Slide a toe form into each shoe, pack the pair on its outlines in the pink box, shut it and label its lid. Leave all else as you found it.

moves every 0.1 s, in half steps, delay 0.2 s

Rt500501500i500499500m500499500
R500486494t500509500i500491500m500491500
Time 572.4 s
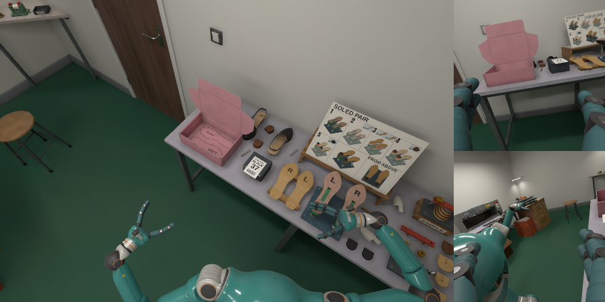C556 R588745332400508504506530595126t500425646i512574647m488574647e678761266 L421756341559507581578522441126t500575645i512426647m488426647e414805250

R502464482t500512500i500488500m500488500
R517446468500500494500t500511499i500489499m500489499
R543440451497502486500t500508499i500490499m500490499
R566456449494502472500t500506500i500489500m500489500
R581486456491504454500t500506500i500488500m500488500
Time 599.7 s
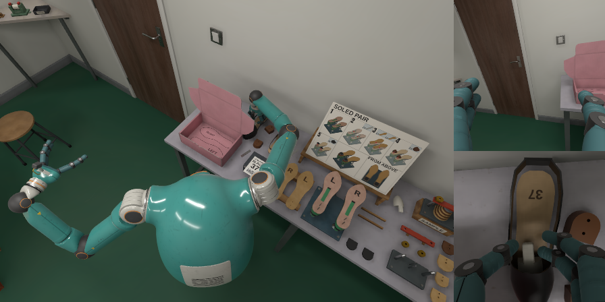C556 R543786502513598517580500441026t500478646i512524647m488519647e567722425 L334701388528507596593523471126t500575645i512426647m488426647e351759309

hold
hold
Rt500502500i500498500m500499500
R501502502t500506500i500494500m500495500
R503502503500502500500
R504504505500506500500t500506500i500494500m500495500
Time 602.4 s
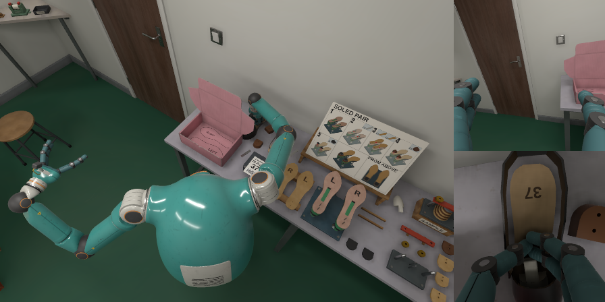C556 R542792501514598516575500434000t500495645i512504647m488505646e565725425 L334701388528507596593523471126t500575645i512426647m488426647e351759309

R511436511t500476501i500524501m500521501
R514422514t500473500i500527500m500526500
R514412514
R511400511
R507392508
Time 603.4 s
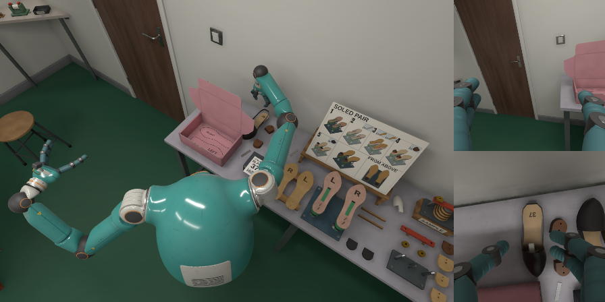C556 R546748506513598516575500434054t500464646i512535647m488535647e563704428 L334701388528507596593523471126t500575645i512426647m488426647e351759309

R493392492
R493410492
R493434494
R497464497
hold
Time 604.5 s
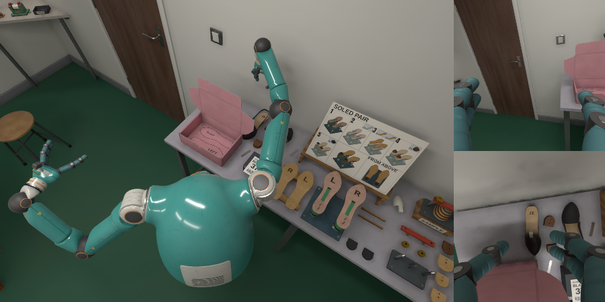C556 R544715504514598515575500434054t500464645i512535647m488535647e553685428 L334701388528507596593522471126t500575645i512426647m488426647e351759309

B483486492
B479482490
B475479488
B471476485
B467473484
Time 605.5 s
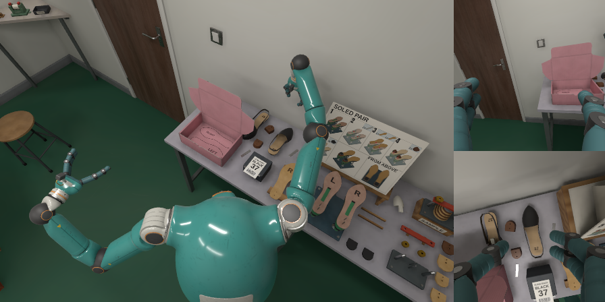C556 R584715471515598514568500427054t500464645i512535647m488535647e583685397 L364701376537508593590522463126t500575645i512426647m488426647e372759296

B454463477
B455463478
B455463478
B455463478
B456464478
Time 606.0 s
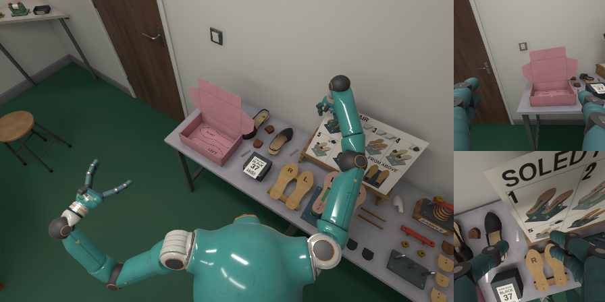C556 R617715438516598513562500422054t500464645i512535647m488535647e609685365 L389701361544507589587523455126t500575645i512426647m488426647e390759282

B458465480
B460467481
B463470482
B466472483
B470475485
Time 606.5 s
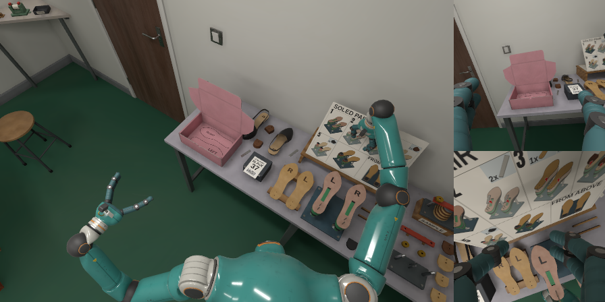C556 R645715405517598512556500417054t500464645i512535647m488535647e632685332 L412701346551507586583523449126t500575645i512426647m488426647e407759266

B474478487
B478482489
B482485492
B487489494
B492493496
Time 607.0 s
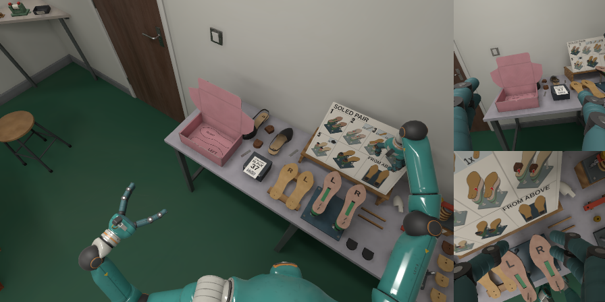C556 R662715383517598511551500414054t500464645i512535647m488535647e646685309 L426700336555507583580523445126t500575645i512426647m488426647e418759256

hold
hold
hold
hold
hold
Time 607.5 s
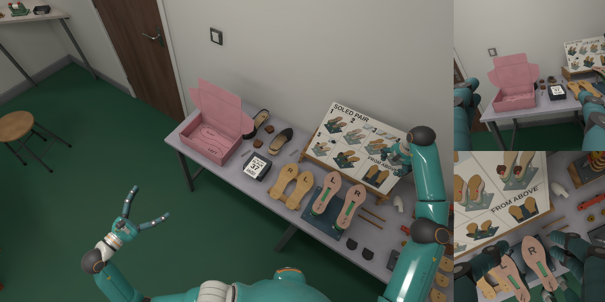C556 R665715379518598511551500414054t500464645i512535647m488535647e649685303 L429701334556508583580522444126t500575645i512426647m488426647e421759253

R504500494503514501500
R506504489506528504500
R515514483508542505500
R523524481511554506500
R531536480514560508500
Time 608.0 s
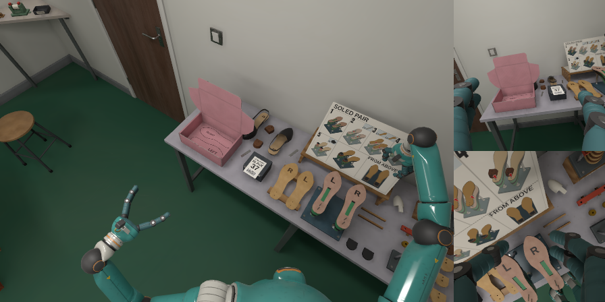C556 R666715377518598511538504408054t500464645i512535647m488535647e651686302 L429701334556507583580522444126t500575645i512426647m488426647e421759253

R538546477514560508500
R545556472512558508500
R549562472513558510500
R551568472514560509500
R555574470514560509500
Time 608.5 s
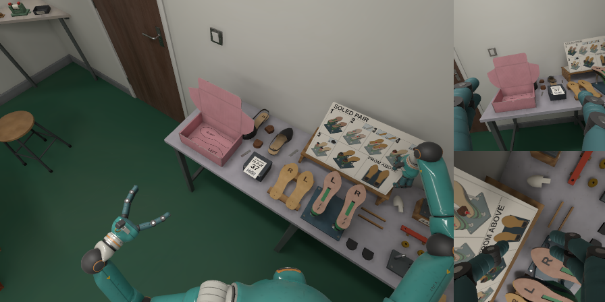C556 R676727371518598513485516402054t500464645i512535647m488535647e663694294 L429701334556507583580522444126t500575645i512426647m488426647e421759253

R558578471513558510500
R560580472513558510500
R558582473513560510500
R558582473513560510500
R557578476513558510500
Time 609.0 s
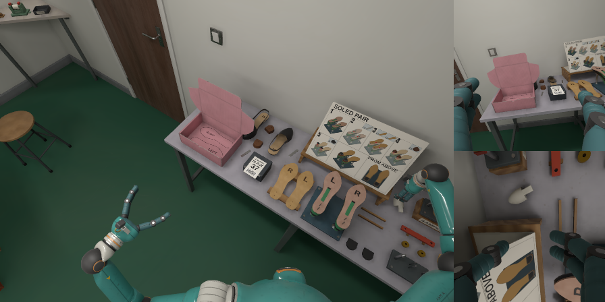C556 R691747364517597516435524428054t500464645i512535647m488535647e674704282 L429701334556507583580522444126t500575645i512426647m488426647e421759253

R553576477513558510500
R550572481513560512500
R545566485513558512500
R538558487513558510500
R533552491513556510500
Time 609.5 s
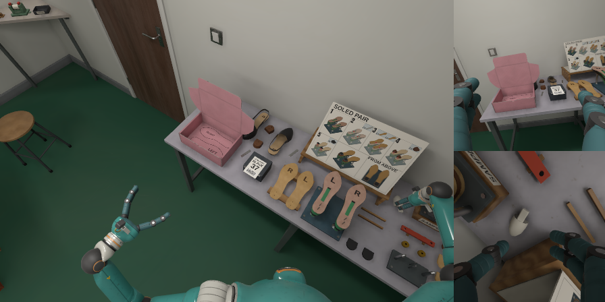C556 R706768358517597518405521476054t500464645i512535647m488535647e678713275 L429701334556507583580523444126t500575645i512426647m488426647e421759253

R526542496510544509500
R517532500507528506500
R507518502503514503500
hold
hold
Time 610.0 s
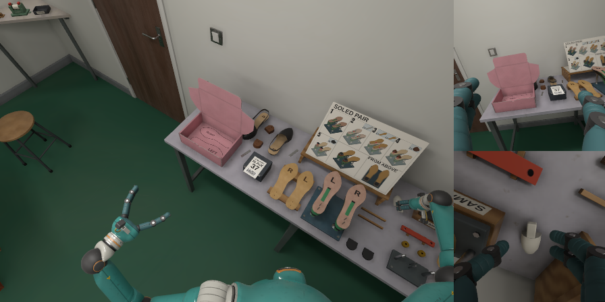C556 R713780356517597520402514516054t500464645i512535647m488535647e678719274 L429701334556507583580523444126t500575645i512426647m488426647e421759253

hold
hold
R503526507502510506500t500504500i500496500m500496500
R508550514502518510500t500505500i500495500m500495500
R508558514502516510500t500505500i500495500m500495500
R507546512502508506500t500505500i500495500m500495500
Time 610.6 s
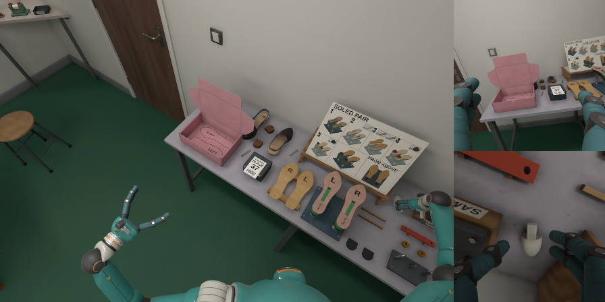C556 R713783357515597520403511522050t500466646i512533647m488533647e678721275 L429701333556507583580523444126t500575645i512426647m488426647e421759253

R505540509501504502500t500505500i500495500m500495500
R503534507t500505500i500494500m500495500
R502520506t500505500i500494500m500495500
Rt500505500i500494500m500495500
Rt500505500i500495500m500495500
